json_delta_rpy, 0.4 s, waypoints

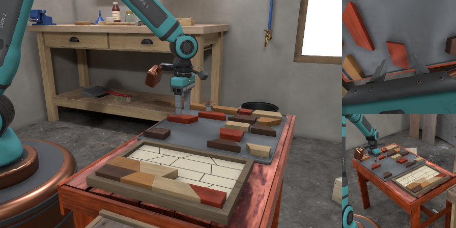R 584 377 614, 0 0 -100, -6 -100 0, 63. Camera 939 -603 926, -36 88 -30, 93 38 -1

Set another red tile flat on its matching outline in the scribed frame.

{"arm": {"position": {"x": 0.5, "y": 0.8, "z": -19.6}, "rotation": {"roll": -0.1, "pitch": 0.1, "yaw": 0.5}, "grip": 0.47}}
